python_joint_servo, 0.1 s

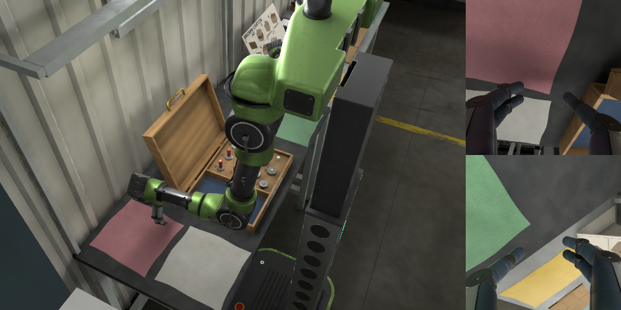R joints 57 27 57 -19 -99 -27, 358 -712 82, 20 -29 -94, 86 -40 31, 59, tips 0 -39 145, 12 38 147, -12 38 147. L joints 6 1 89 39 -100 95, 430 192 71, -19 1 -98, 6 -100 -2, 61, tips 0 40 145, 12 -39 147, -12 -38 147. Torso joints 812. Base. Camera -202 896 1357, 31 -61 -73, -89 -45 0
right.servo_j([0.998, 0.469, 0.999, -0.327, -1.722, -0.479])
right.gripper.move(0.059)
right.move_thumb(0.000, -0.039, 0.145)
right.move_index(0.012, 0.038, 0.147)
right.move_middle(-0.012, 0.038, 0.147)
left.servo_j([0.107, 0.021, 1.549, 0.683, -1.745, 1.654])
left.gripper.move(0.061)
left.move_thumb(0.000, 0.040, 0.145)
left.move_index(0.012, -0.039, 0.147)
left.move_middle(-0.012, -0.038, 0.147)
torso.move(0.812)
base.move(0.000, 0.000, 0.000)

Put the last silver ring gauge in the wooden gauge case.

right.servo_j([1.037, 0.494, 0.964, -0.233, -1.740, -0.349])
right.gripper.move(0.060)
left.servo_j([0.103, 0.125, 1.409, 0.710, -1.662, 1.702])
left.move_index(0.012, -0.038, 0.147)
left.move_middle(-0.012, -0.039, 0.147)
